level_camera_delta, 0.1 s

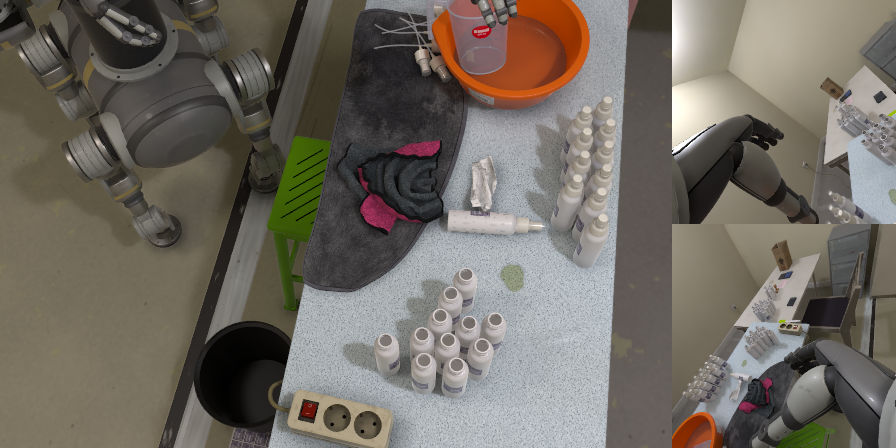R -310 796 713, 83 53 20, -2 38 -93, 81, tips 13 -10 103, 18 89 104, 3 90 105, -11 90 102, -24 88 86. L 116 842 705, 30 82 -49, -15 55 82, 81, tips 13 10 103, 18 -89 104, 3 -90 105, -11 -90 102, -24 -88 86. Camera 1234, -8 90 43, 100 9 0

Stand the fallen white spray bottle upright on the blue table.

R500500500 L484529466507519508500
